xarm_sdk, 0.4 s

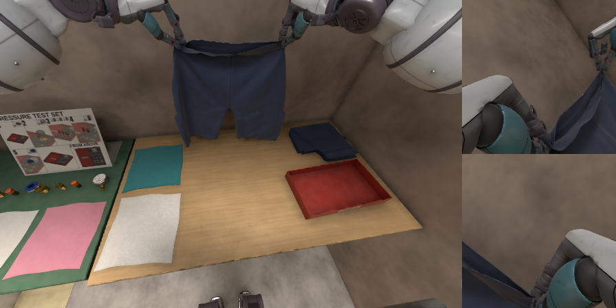R 770 -259 536, 56 16 -81, 79 21 58, 0, tips 19 47 153, 25 64 155, 9 55 78. L 793 92 538, 37 -46 -80, -49 63 -59, 0, tips 20 -47 154, 31 -64 155, 6 -61 154. Base. Camera 158 -9 695, 64 -7 -77, -12 -99 0
right.set_servo_cartesian([769.9, -258.9, 536.4, 144.4, -0.5, 105.0])
right.set_gripper_position(0)
right.move_thumb(19.2, 46.8, 153.2)
right.move_index(25.2, 63.9, 154.9)
right.move_middle(9.0, 55.5, 78.3)
left.set_servo_cartesian([792.5, 92.3, 538.0, -143.5, 0.4, -141.8])
left.set_gripper_position(0)
left.move_thumb(20.2, -47.0, 153.7)
left.move_index(31.3, -63.7, 155.3)
left.move_middle(6.1, -61.2, 154.3)
base.move(0.0, 0.0, 0.0)

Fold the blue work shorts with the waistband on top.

right.set_servo_cartesian([769.5, -259.2, 537.0, 144.5, -0.4, 105.0])
right.move_thumb(24.7, 77.9, 140.2)
right.move_index(31.1, 33.3, 139.7)
right.move_middle(9.0, 55.5, 78.2)
left.set_servo_cartesian([792.2, 92.8, 538.6, -143.6, 0.5, -141.8])
left.move_thumb(24.9, -80.2, 139.4)
left.move_index(28.1, -40.3, 144.4)
left.move_middle(6.8, -51.7, 149.3)
base.move(0.2, 0.0, 0.0)
